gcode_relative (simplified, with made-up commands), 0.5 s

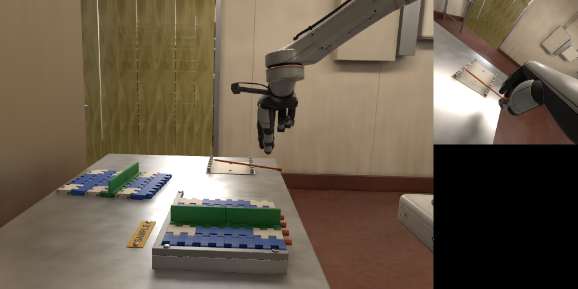R 512 -239 99, -3 -23 -97, 1 -97 23, 10, tips 21 51 176, 33 82 178, 9 82 177, -14 57 94, -30 56 84. Base. Camera 611 892 315, 4 -98 -19, -100 -4 2

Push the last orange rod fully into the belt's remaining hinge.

G91 G1 X7.3 Y-59.3 Z-34.6 A-0.8 B3.5 C-0.1 S10.5
